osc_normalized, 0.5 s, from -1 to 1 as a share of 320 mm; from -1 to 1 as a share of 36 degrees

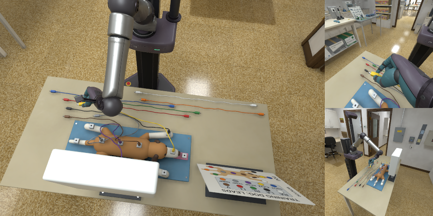R 543 -188 258, 17 -58 -80, -96 -28 0, 0, tips 17 36 124, 16 57 125, 6 45 63, -10 43 56, -22 42 51. Base. Camera 920 159 1079, -44 0 -90, -12 99 5

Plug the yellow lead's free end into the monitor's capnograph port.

[0.203, 0.237, 0.031, -0.001, 0.013, 0.578, 1.00, -0.002, -0.016, 0.006, -0.003, 0.016, 0.006, 0.000, 0.000, 0.000, 0.000, 0.000, 0.000, 0.000, 0.000, 0.000, 0.000, 0.000, 0.000]
